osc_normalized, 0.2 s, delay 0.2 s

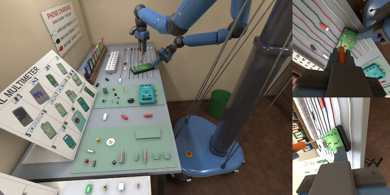R 450 -113 31, 68 34 -66, -59 -29 -76, 0. L 529 -116 130, 0 1 -100, -87 49 0, 23. Base. Camera 153 751 509, 30 -70 -65, -93 -36 -4

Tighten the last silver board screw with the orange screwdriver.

[0.000, 0.000, 0.000, 0.000, 0.000, 0.000, 0.99, -0.001, 0.000, 0.000, -0.003, -0.011, -0.640, 1.00, 0.000, 0.000, 0.000]
